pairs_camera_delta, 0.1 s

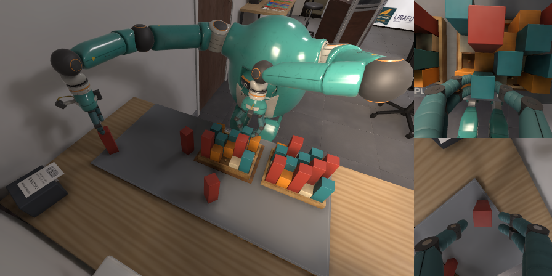R -394 -48 701, -2 68 73, -51 -63 58, 54, tips 0 -36 145, 12 35 147, -12 35 146. L 162 -30 764, -8 78 62, -90 -32 29, 32, tips 0 25 145, 12 -25 147, -12 -25 146. Base. Camera 1406, 2 -68 -73

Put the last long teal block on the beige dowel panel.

R: position x=+0 y=+3 z=+4 rotation rx=+0.0 ry=+0.2 rz=+0.2 grip=-2 thumb thumb_x=+0 thumb_y=+2 thumb_z=+0 index index_x=+0 index_y=-2 index_z=+0 middle middle_x=+0 middle_y=-2 middle_z=+0 | L: position x=+0 y=+0 z=+0 grip=-15 thumb thumb_x=+0 thumb_y=-15 thumb_z=-5 index index_x=+0 index_y=+12 index_z=-3 middle middle_x=+0 middle_y=+12 middle_z=-4 | base forward=+0 left=+0 turn_left=+0.0
